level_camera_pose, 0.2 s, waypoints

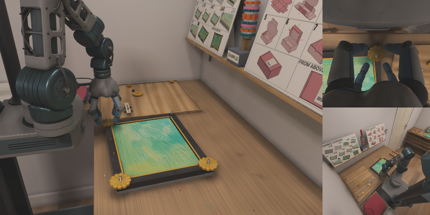R -205 455 860, 0 100 0, 52 0 85, 66, tips 0 -43 158, 42 0 158, 0 43 158, -43 0 157. Base. Camera 520, 0 44 90, 100 -1 0
R449614465500600500552500585066t500500500i500500500m500500500r500500500 B500500500

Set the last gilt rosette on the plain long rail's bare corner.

R450607470499600500553500585066t500500499i501500500m500501500r499500500
